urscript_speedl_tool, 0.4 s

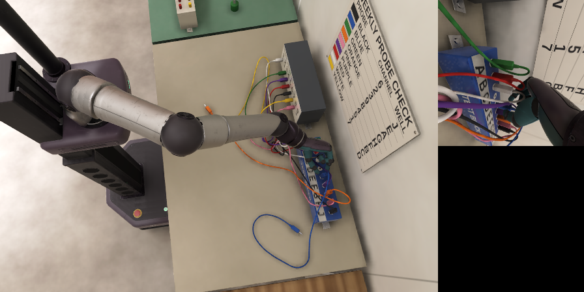R 286 1061 282, 28 61 -74, 94 -1 35, 11, tips 15 29 124, 15 66 125, 6 44 72, -10 40 66, -22 39 58. Base. Camera 1168, -5 94 33, 100 5 0

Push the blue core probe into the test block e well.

speedl(in_tool([0.011, -0.045, -0.138, -0.48, 0.19, -0.39]), a=5)
rq_move(231)
set_thumb([0.000, 0.000, 0.000])
set_index([0.001, -0.003, 0.000])
set_middle([0.000, -0.003, 0.004])
set_ring([0.000, 0.000, 0.000])
set_little([0.000, 0.000, 0.000])
set_base([0.000, 0.000, 0.000])
